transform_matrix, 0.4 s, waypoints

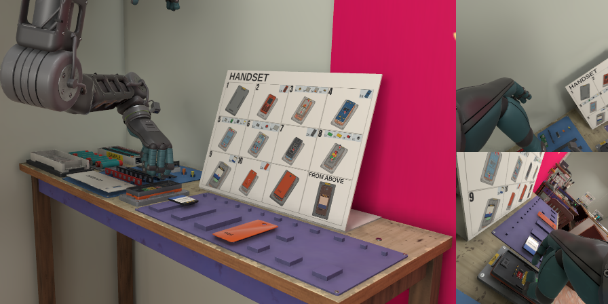R 256 -133 41, -7 -2 -100, 1 -100 2, 5, tips 18 32 107, 18 62 108, 7 43 74, -10 40 66. L 340 -20 445, 0 0 -100, -100 0 0, 96, tips 15 12 123, 21 -106 124, 4 -106 125, -13 -107 122. Base. Camera -343 -997 296, 68 71 -18, 73 -69 2
right matrix: 0.998 0.009 -0.070 0.256 0.007 -1.000 -0.023 -0.133 -0.070 0.023 -0.997 0.041; gripper: 0.005; thumb: 0.018 0.032 0.107; index: 0.018 0.062 0.108; middle: 0.007 0.043 0.074; ring: -0.010 0.040 0.066
left matrix: 0.001 -1.000 -0.001 0.340 -1.000 -0.001 0.001 -0.020 -0.001 0.001 -1.000 0.445; gripper: 0.096; thumb: 0.015 0.012 0.123; index: 0.021 -0.106 0.124; middle: 0.004 -0.106 0.125; ring: -0.013 -0.107 0.122
base: 0.000 0.000 0.000

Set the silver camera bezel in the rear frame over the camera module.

right matrix: 0.969 0.244 -0.044 0.292 0.243 -0.970 -0.028 -0.285 -0.049 0.016 -0.999 0.051; gripper: 0.002; thumb: 0.018 0.034 0.107; index: 0.018 0.061 0.108; middle: 0.006 0.043 0.074; ring: -0.010 0.041 0.067
left matrix: 0.000 -1.000 0.000 0.340 -1.000 0.000 0.001 -0.021 -0.001 0.000 -1.000 0.445
